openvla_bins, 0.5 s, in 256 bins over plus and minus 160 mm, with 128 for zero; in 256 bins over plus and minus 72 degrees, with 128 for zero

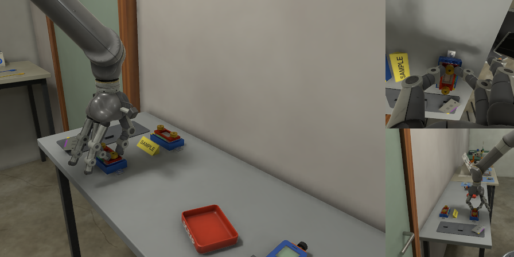R -224 62 811, -4 91 41, -65 29 -70, 19, tips 0 -22 176, 30 94 177, 0 20 178, -30 103 174. Camera 457, 4 -91 -41

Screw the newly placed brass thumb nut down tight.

128 128 128 131 70 102 45 128 124 128 128 140 122 128 131 128 128 133 124
